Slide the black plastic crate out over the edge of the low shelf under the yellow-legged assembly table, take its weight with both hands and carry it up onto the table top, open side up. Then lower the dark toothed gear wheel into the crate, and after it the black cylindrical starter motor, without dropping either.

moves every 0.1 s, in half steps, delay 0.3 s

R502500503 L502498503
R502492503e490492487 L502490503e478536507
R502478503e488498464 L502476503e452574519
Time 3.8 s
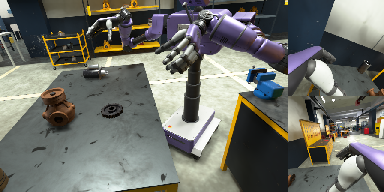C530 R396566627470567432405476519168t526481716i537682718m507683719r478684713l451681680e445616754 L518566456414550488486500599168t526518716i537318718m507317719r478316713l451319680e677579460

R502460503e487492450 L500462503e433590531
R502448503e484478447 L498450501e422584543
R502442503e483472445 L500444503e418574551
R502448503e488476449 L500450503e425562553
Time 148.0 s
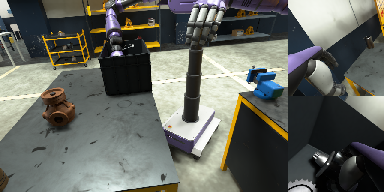C530 R447643559507599490499490400085t528525718i536637720m507636720r478636713l452652691e424516708 L553550453471592474536535586089t527476718i537360719m507360720r478359713l452355692e702524469

Rt499491500i500512500m500512500r500513500l499513495
Rt498486500i500512500m500513500r500514500l499513495
Rt499489500r500510500l499507497
Rt499496500l500499500
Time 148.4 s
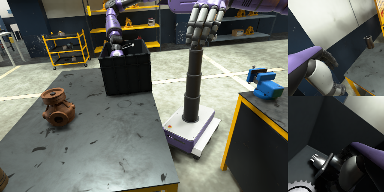C530 R447642559507599490499490400100t528519717i536646720m506644720r478645713l452660690e423515708 L553550453471592474536535586089t527476718i537360719m507360720r478359713l452355692e702524469

Ri501501499l500496502
Rt500501500l501494503
Rl501494503
Rl500494502
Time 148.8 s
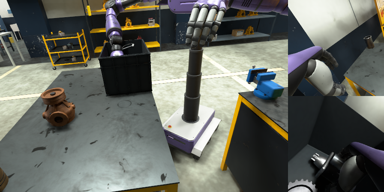C530 R447643560507599491499491400119t526509718i536654720m506654720r478655713l451665687e423515708 L553550453471592474536535586089t527476718i537360719m507360720r478359713l452355692e702524469

hold
hold
R509494505504500499500
R513486507506500498500
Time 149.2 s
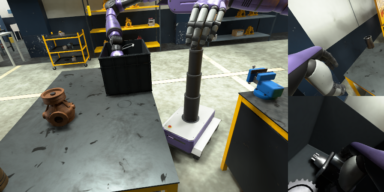C530 R447643560507599491499491400118t526510718i537654719m506654720r478655713l452658690e423515708 L553550453471592474536535586089t527476718i537360719m507360720r478359713l452355692e702524469

R513458507
R510432507
R509406505e490450487
R509400508e490446487
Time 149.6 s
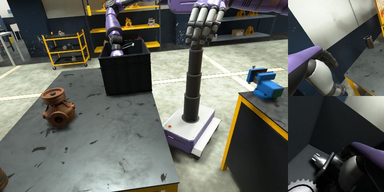C530 R449639561508599494499494400118t526509718i537654719m506654720r478655713l452658690e423512708 L553550453471592474536535586089t527476718i537360719m507360720r478359713l452355692e702524469

R509396505e491448489
R510396507e493452490
R512394509e494454489
R510394510e494452489
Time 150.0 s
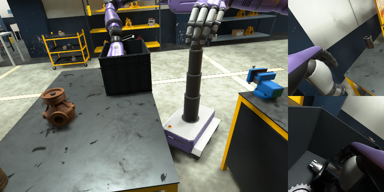C530 R449618561507599492498492400118t526509718i537654719m506654720r478655713l452658690e422502714 L553550453471592474536535586089t527476718i537360719m507360720r478359713l452355692e702524469

R511394511502498499500
R510394513500498500500
R511394514498500501500
R511394517497500502500e499466506
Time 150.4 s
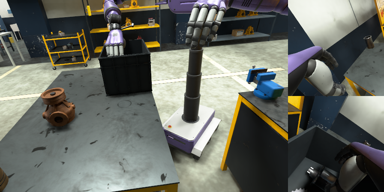C530 R451595563506599492499492400118t526509718i537654719m506654720r478655713l452658690e422492720 L553550453471592475536535586089t527476718i537360719m507360720r478359713l452355692e702524469

R513396520494498505500
R513394520489498506500
R513400523488500507500
R511402524486500508500
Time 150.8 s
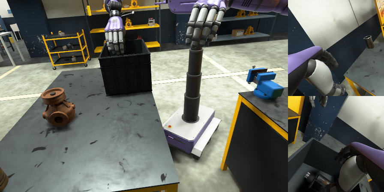C530 R452575565504599488498488401118t526509718i537654719m506654720r478655713l452658690e424486729 L553550453471592474536535586089t527476718i537360719m507360720r478359713l452355692e702524469

R511416524488498507500
R509434518489498506500e504488505
R507464510494500502500
R502488503
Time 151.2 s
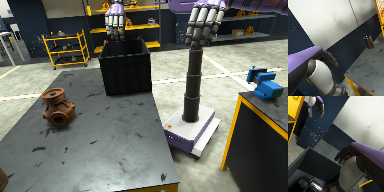C530 R454554569497597476499476403118t526509718i537654719m506654720r478655713l452658690e428484742 L553550453471592475536535586089t527476718i537360719m507360720r478359713l452355692e702524469

hold
hold
hold
hold
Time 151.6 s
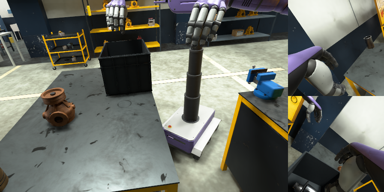C530 R454547570495596472500472404118t526509718i537654719m506654720r478655713l452658690e429483744 L553550453471592474536535586089t527476718i537360719m507360720r478359713l452355692e702523469

R505498504
R505498504
hold
hold
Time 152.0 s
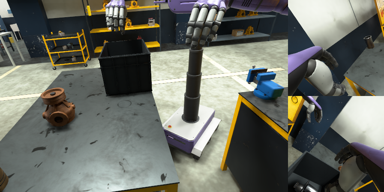C530 R454547570495596472500472404118t526509718i537654719m506654720r478655713l452658690e429482744 L553550453471592474536535586089t527476718i537360719m507360720r478359713l452355692e702523469

hold
hold
hold
hold
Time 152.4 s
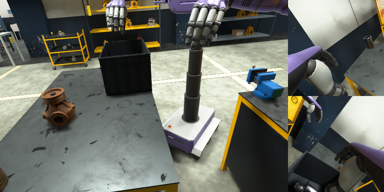C530 R455547571495596472500472404118t526509718i537654719m506654720r478655713l452658690e429483744 L553550453471592474536535586089t527476718i537360719m507360720r478359713l452355692e702523469

hold
hold
hold
hold
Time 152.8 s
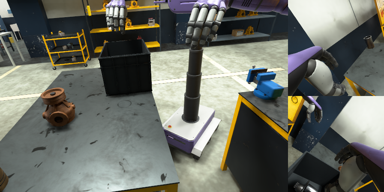C530 R454547571495596472500472404118t526509718i537654719m506654720r478655713l452658690e429482744 L553550453471592474536535586089t527476718i537360719m507360720r478359713l452355692e702523469

hold
hold
hold
hold
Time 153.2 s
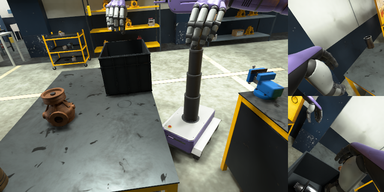C530 R455547571495596472500472404118t526509718i537654719m506654720r478655713l452658690e429482744 L553550453471592474536535586089t527476718i537360719m507360720r478359713l452355692e702523469

hold
hold
hold
hold
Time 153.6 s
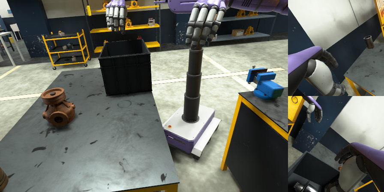C530 R455547571495596472500472404118t526509718i537654719m506654720r478655713l452658690e429482744 L553550453471592474536535586089t527476718i537360719m507360720r478359713l452355692e702523469

done
